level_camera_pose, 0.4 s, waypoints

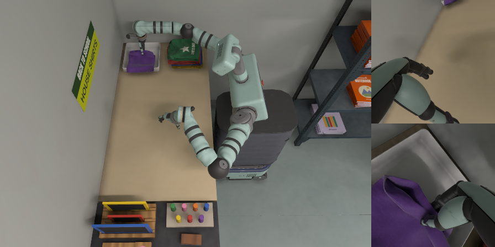R -301 1269 1309, 2 86 -51, -3 51 86, 0, tips 13 30 106, 19 41 105, 5 42 106. L -98 1200 722, 1 100 0, 87 -1 -49, 81, tips 13 10 103, 18 -89 104, 3 -90 105. Base. Camera 2129, -1 86 52, 100 1 0
R425817577502586449497551586000t500500500i500500500m500500500 L476800431501600500587499451081t500500500i500500500m500500500 B500500500

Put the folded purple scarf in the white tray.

R425819581502585447497553585000t502525489i497485492m499491494 L476800431501600500587499451080i500500501m500501500
